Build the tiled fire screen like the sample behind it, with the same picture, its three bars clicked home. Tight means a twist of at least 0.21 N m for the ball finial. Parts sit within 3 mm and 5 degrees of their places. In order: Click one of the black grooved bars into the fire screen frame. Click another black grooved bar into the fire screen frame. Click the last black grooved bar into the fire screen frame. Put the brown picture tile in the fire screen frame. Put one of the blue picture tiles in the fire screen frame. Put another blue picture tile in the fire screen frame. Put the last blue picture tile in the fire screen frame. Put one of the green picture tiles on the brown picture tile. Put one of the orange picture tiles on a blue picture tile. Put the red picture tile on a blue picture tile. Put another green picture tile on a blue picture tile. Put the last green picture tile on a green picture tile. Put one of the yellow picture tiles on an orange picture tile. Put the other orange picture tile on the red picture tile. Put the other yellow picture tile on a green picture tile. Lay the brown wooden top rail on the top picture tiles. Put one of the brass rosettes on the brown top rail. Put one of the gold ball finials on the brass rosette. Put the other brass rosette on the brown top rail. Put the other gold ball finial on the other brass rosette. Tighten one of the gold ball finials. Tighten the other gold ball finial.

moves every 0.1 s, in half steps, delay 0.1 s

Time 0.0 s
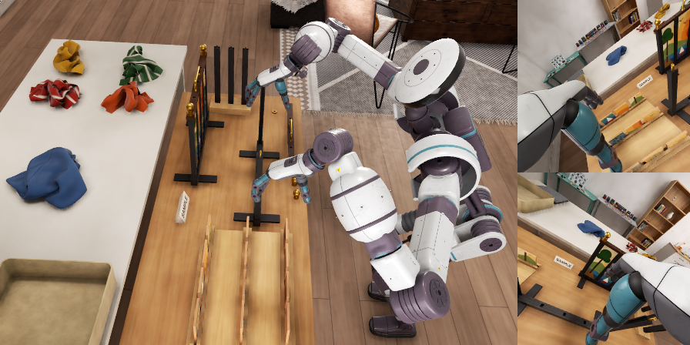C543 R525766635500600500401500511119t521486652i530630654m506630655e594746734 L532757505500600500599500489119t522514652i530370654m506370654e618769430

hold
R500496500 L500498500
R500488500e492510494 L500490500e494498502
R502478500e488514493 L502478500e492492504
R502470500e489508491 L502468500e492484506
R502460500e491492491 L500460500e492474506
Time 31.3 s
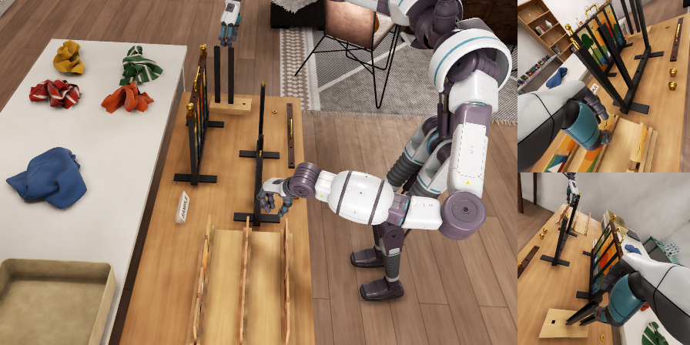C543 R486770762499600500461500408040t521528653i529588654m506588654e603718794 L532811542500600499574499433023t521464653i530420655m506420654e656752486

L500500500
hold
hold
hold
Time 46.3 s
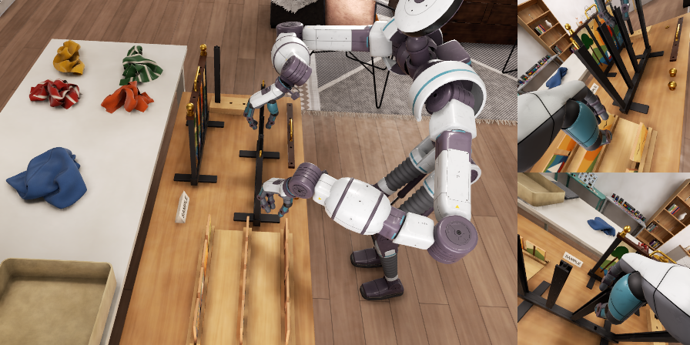C543 R520780627502600501400502505034t522531653i530587654m505586654e548748738 L532811542500600499575499433023t521464653i530420655m506420654e652769479

R499428530500496498500i500498500e507436530
R497438556500492498500e521466554
R492442582500488500500e537474583
R487450601500484500500e553482606
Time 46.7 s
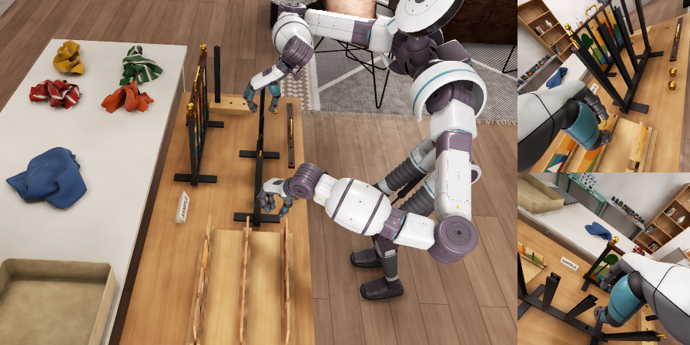C543 R520765632503600501400503502041t522527653i530589654m505589654e549731744 L532811542500600499575499433023t521464653i530420655m506420654e652769479

R483466611500478500500e567494619
R477480614498472500500e581502623
R470492615498468500500e586520616
R464498616498466500500e590526606
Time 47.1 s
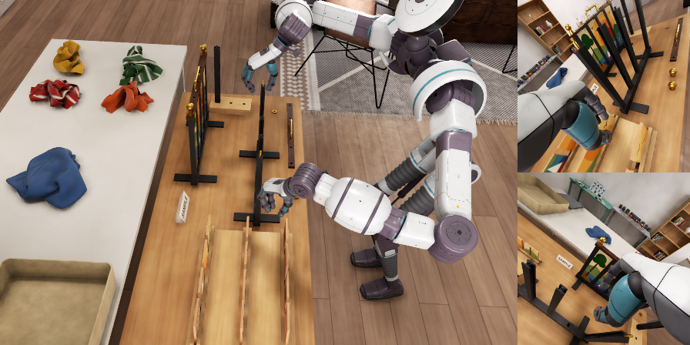C543 R517758653502600502401502488041t522527653i530588654m505589654e562729766 L533811542500600499575499433023t521464653i530420655m506420654e653769479

R463506613500464500500e589524596
R461508613500462500500e589510586
R459510611498462500500e585506573
R457512612498462500500
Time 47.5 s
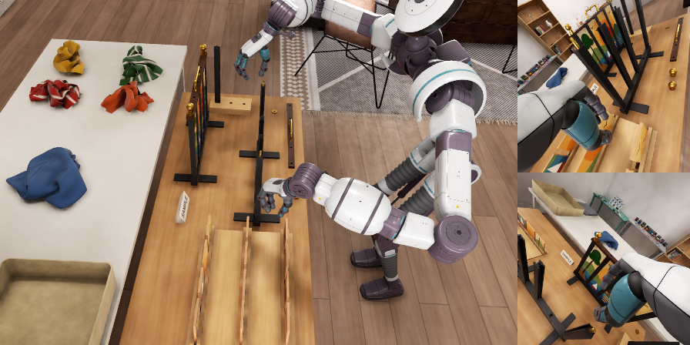C543 R510758676502600502407502463041t522527653i530588654m505589654e580733786 L532811542500600499575499433023t521464653i530420655m506420654e652769479

R457514610498462500500
R457518610500464500500
R455516610500466500500
R453514608500470500500
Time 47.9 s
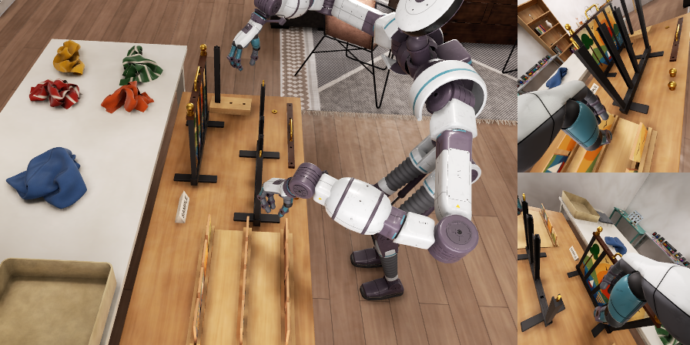C543 R502760698501600502420502441041t522527653i530588654m505589654e594734796 L532811542500600499575499433023t521464653i530420655m506420654e653769479

R451514607500474502500e522498514
R449514607500476502500e513498508
R449512607500478500500e504498503
R448512605500482500500
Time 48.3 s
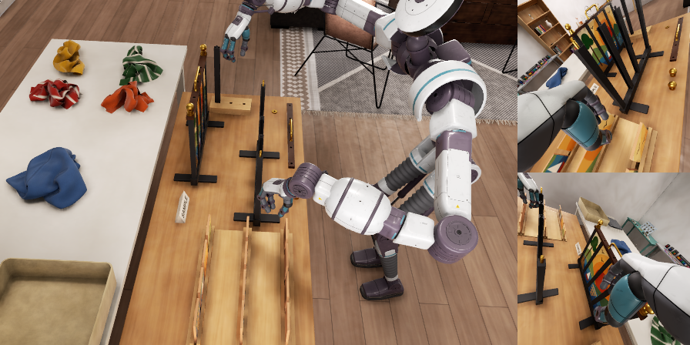C543 R493763720500600501433501426041t522527653i530588654m505589654e600735799 L532811542500600499575499433023t521464653i530420655m506420654e652769479

R447512607500484500500
R446512604500488500500
R446510604502490500500
R446510602502492500500
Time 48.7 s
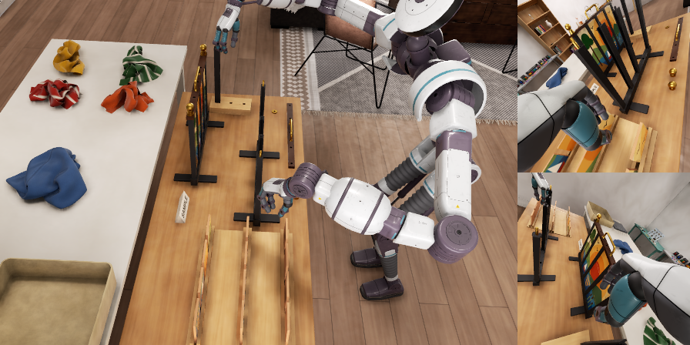C543 R482765742501600500442500419041t522527653i530588654m505589654e597736798 L532811542500600499575499433023t521464653i530420655m506420654e652769479

R447510597e465494478
R457508576502498500500e469496479
R469504554e476494484
R485502526
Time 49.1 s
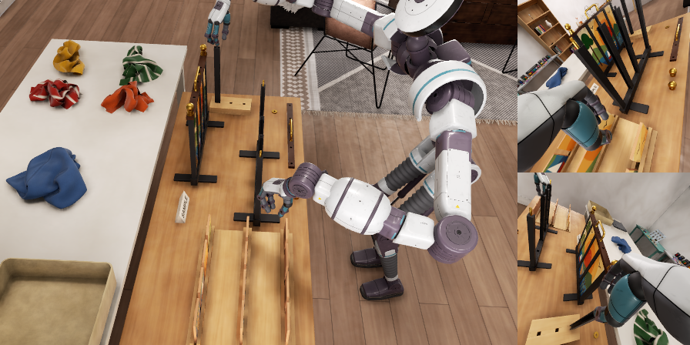C543 R472767761501600500445500416041t522527653i530588654m505589654e591736794 L532811542500600499575499433023t521464653i530420655m506420654e652769479

R494500509
hold
hold
hold
